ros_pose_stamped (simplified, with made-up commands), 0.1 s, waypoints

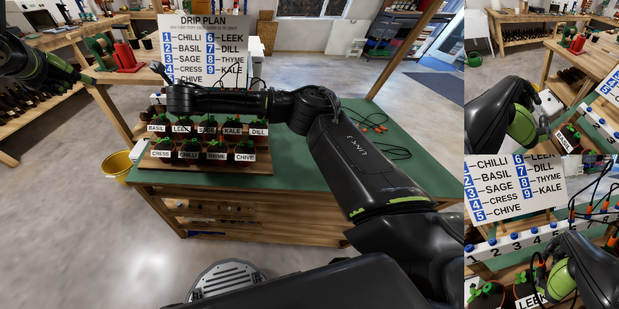R 630 40 175, 53 42 -74, 64 -76 3, 2, tips 18 34 106, 19 57 108, 6 45 63, -10 43 56, -22 42 51. L 563 255 324, 57 -40 -72, -57 -82 0, 11, tips 17 -29 106, 17 -65 107, 6 -44 74, -10 -40 66, -22 -39 60. Base. Camera 100 -14 491, 65 -14 -74, -21 -98 0
right_pose: {position: {x: 0.6300, y: 0.0400, z: 0.1751}, orientation: {x: -0.874, y: -0.324, z: -0.345, w: 0.113}}
right_gripper: {position: 0.0024}
right_thumb: {thumb_x: 0.0177, thumb_y: 0.0337, thumb_z: 0.1063}
right_index: {index_x: 0.0191, index_y: 0.0568, index_z: 0.1083}
right_middle: {middle_x: 0.0065, middle_y: 0.0453, middle_z: 0.0628}
right_ring: {ring_x: -0.0101, ring_y: 0.0431, ring_z: 0.0557}
right_little: {little_x: -0.0219, little_y: 0.0416, little_z: 0.0505}
left_pose: {position: {x: 0.5628, y: 0.2554, z: 0.3237}, orientation: {x: 0.885, y: -0.274, z: 0.358, w: 0.113}}
left_gripper: {position: 0.0109}
left_thumb: {thumb_x: 0.0175, thumb_y: -0.0286, thumb_z: 0.1065}
left_index: {index_x: 0.0175, index_y: -0.0654, index_z: 0.1074}
left_middle: {middle_x: 0.0065, middle_y: -0.0436, middle_z: 0.0741}
left_ring: {ring_x: -0.0096, ring_y: -0.0402, ring_z: 0.0660}
left_little: {little_x: -0.0215, little_y: -0.0393, little_z: 0.0597}
base: {forward: 0.0000, left: 0.0000, turn_left: 0.000}

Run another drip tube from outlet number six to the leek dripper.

right_pose: {position: {x: 0.6550, y: 0.0524, z: 0.1587}, orientation: {x: -0.873, y: -0.324, z: -0.345, w: 0.113}}
right_gripper: {position: 0.0000}
right_thumb: {thumb_x: 0.0180, thumb_y: 0.0398, thumb_z: 0.1033}
right_index: {index_x: 0.0207, index_y: 0.0474, index_z: 0.1024}
right_middle: {middle_x: 0.0065, middle_y: 0.0446, middle_z: 0.0626}
right_ring: {ring_x: -0.0104, ring_y: 0.0425, ring_z: 0.0560}
right_little: {little_x: -0.0214, little_y: 0.0412, little_z: 0.0511}
left_pose: {position: {x: 0.5632, y: 0.2557, z: 0.3233}, orientation: {x: 0.884, y: -0.277, z: 0.360, w: 0.112}}
left_gripper: {position: 0.0114}
left_thumb: {thumb_x: 0.0174, thumb_y: -0.0285, thumb_z: 0.1065}
left_index: {index_x: 0.0174, index_y: -0.0652, index_z: 0.1074}
left_middle: {middle_x: 0.0064, middle_y: -0.0436, middle_z: 0.0736}
left_ring: {ring_x: -0.0097, ring_y: -0.0403, ring_z: 0.0662}
left_little: {little_x: -0.0214, little_y: -0.0386, little_z: 0.0597}
base: {forward: -0.0001, left: -0.0002, turn_left: 0.000}
